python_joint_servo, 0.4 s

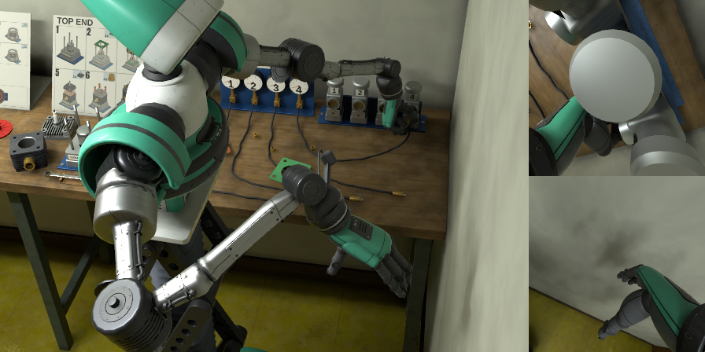R joints 55 71 -34 123 -113 88 -138, 445 -283 421, 0 0 -100, 100 0 0, 96, tips 15 -12 123, 21 106 124, 4 106 125, -13 107 122, -28 104 102. L joints 46 39 43 13 7 -63 135, 461 652 43, 79 8 -61, 58 22 78, 0, tips 15 -39 105, 19 -55 108, 6 -45 62, -10 -43 56, -22 -42 51. Torso joints 435. Base. Camera 525 -1167 1382, -21 74 -64, 97 24 -4
right.servo_j([0.963, 1.240, -0.590, 2.141, -1.972, 1.532, -2.417])
right.gripper.move(0.096)
right.move_thumb(0.015, -0.012, 0.123)
right.move_index(0.021, 0.106, 0.124)
right.move_middle(0.004, 0.106, 0.125)
right.move_ring(-0.013, 0.107, 0.122)
right.move_little(-0.028, 0.104, 0.102)
left.servo_j([0.797, 0.676, 0.752, 0.228, 0.124, -1.108, 2.349])
left.gripper.move(0.000)
left.move_thumb(0.015, -0.039, 0.105)
left.move_index(0.019, -0.055, 0.108)
left.move_middle(0.006, -0.045, 0.062)
left.move_ring(-0.010, -0.043, 0.056)
left.move_little(-0.022, -0.042, 0.051)
torso.move(0.435)
base.move(0.000, 0.000, 0.000)

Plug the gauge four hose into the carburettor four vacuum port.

right.servo_j([0.968, 1.233, -0.592, 2.141, -1.976, 1.539, -2.414])
left.servo_j([0.816, 0.699, 0.746, 0.195, 0.119, -1.091, 2.336])
left.gripper.move(0.001)
left.move_thumb(0.019, -0.043, 0.102)
left.move_index(0.020, -0.050, 0.103)
left.move_middle(0.006, -0.044, 0.068)
left.move_ring(-0.010, -0.042, 0.059)
left.move_little(-0.021, -0.040, 0.056)
base.move(0.000, 0.000, 0.001)
